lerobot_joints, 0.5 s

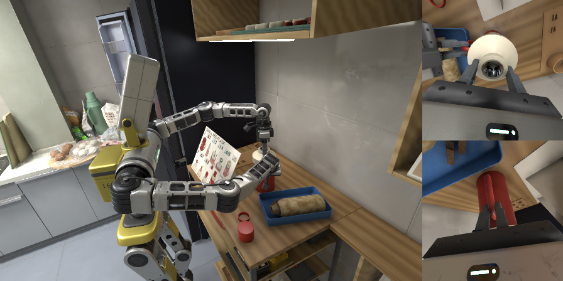R joints 79 6 -89 52 106 -52 -42, 577 88 962, 12 60 -79, -98 20 0, 14. L joints 99 19 -99 49 -79 90 -164, 596 176 1059, 0 0 -100, 24 97 0, 59. Torso joints 467. Base. Camera 302 -752 1630, 3 89 -46, 99 -9 -12
{"right_j1.pos": 79.0, "right_j2.pos": 5.8, "right_j3.pos": -89.3, "right_j4.pos": 52.2, "right_j5.pos": 106.0, "right_j6.pos": -52.1, "right_j7.pos": -41.6, "right_grip.pos": 12, "left_j1.pos": 98.8, "left_j2.pos": 18.9, "left_j3.pos": -99.5, "left_j4.pos": 48.9, "left_j5.pos": -79.5, "left_j6.pos": 90.5, "left_j7.pos": -164.3, "left_grip.pos": 54, "t1.pos": 467.4, "forward.pos": 0.0, "left.pos": 0.0, "turn_left.pos": 0.0}

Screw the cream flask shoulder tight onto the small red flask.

{"right_j1.pos": 79.0, "right_j2.pos": 5.8, "right_j3.pos": -89.3, "right_j4.pos": 52.2, "right_j5.pos": 106.0, "right_j6.pos": -52.1, "right_j7.pos": -41.6, "right_grip.pos": 1, "left_j1.pos": 98.7, "left_j2.pos": 18.9, "left_j3.pos": -99.4, "left_j4.pos": 48.9, "left_j5.pos": -79.5, "left_j6.pos": 90.5, "left_j7.pos": -164.7, "left_grip.pos": 65, "t1.pos": 467.4, "forward.pos": 0.0, "left.pos": -0.1, "turn_left.pos": 0.0}
